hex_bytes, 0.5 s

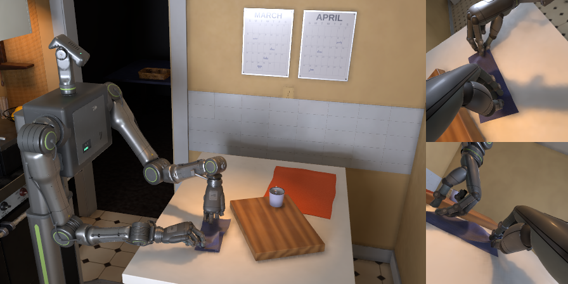R -41 1049 1427, 71 69 11, 70 -71 -8, 0, tips 17 48 149, 29 60 150, 8 61 150, -12 51 66, -26 50 60. L -8 1038 1599, -1 91 41, 5 -41 91, 8, tips 18 -44 148, 28 -69 149, 8 -69 149, -12 -48 75, -25 -46 68. Camera 1992, 0 39 92, 100 -1 0

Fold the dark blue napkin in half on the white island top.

800800800800800800FFF80080080080080080080080080080080080080080080080480F807800800800D9E80581F7FE7FF7DF7FE8017E0800800800800800800800
